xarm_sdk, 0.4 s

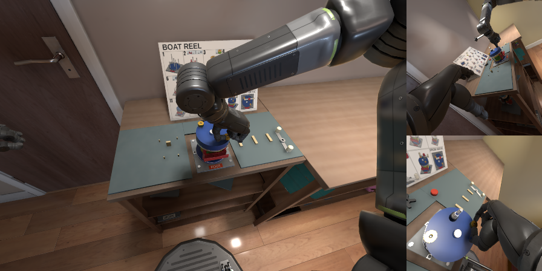R 418 -167 116, 0 -1 -100, 8 -100 1, 5, tips 14 33 107, 18 61 109, 6 45 63, -10 43 56, -22 42 51. L 388 345 187, 21 -45 -87, -37 78 -50, 96, tips 15 12 123, 21 -106 124, 4 -106 125, -13 -107 122, -28 -104 102. Base. Head -13 40. Camera 157 -17 459, 63 -17 -76, -22 -97 4
right.set_servo_cartesian([417.6, -166.6, 115.6, 179.5, 0.3, 4.3])
right.set_gripper_position(45)
right.move_thumb(13.9, 32.7, 106.6)
right.move_index(18.3, 61.1, 108.7)
right.move_middle(6.2, 44.6, 62.6)
right.move_ring(-9.7, 42.8, 55.7)
right.move_little(-22.0, 42.2, 51.0)
left.set_servo_cartesian([388.3, 345.0, 186.5, -149.9, 0.0, -154.9])
left.set_gripper_position(850)
left.move_thumb(15.1, 12.0, 123.1)
left.move_index(21.1, -105.7, 124.2)
left.move_middle(4.0, -106.2, 125.3)
left.move_ring(-12.5, -106.9, 121.6)
left.move_little(-28.1, -104.4, 102.2)
base.move(0.0, 0.0, 0.0)
head.move(-13.0, 40.0)

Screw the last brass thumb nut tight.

right.set_servo_cartesian([418.0, -166.3, 115.7, 179.5, 0.2, 3.9])
right.set_gripper_position(77)
right.move_thumb(13.8, 29.7, 106.6)
right.move_index(18.5, 62.6, 108.8)
right.move_middle(6.3, 44.6, 62.6)
right.move_ring(-9.8, 43.0, 55.3)
right.move_little(-21.6, 42.3, 51.2)
left.set_servo_cartesian([388.5, 344.9, 186.4, -149.9, 0.1, -154.9])
head.move(-13.2, 39.9)
